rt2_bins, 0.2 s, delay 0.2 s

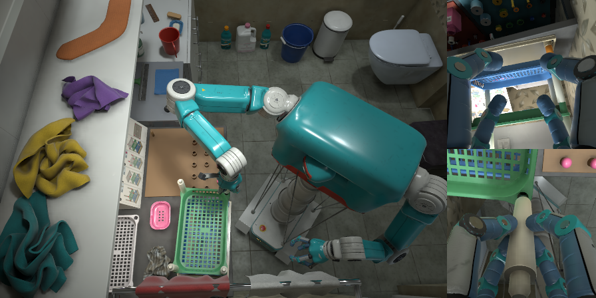R 332 -253 332, 2 -1 -100, -99 11 -2, 17, tips 0 -15 122, 15 0 122, 0 16 122, -15 0 122. L 354 79 196, 37 -53 -76, 46 82 -34, 50, tips 0 32 123, 32 0 123, 0 -32 123, -32 0 123. Base. Camera 601 -95 1316, -35 -24 -91, -59 81 1

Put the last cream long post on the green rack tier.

0 129 128 120 128 128 128 250 128 128 128 128 128 128 128 128 128 128 128 128 128 128 128 128 128 128 153 128 128 128 128 128 128 128 128 128 128 128 128 128 128 128
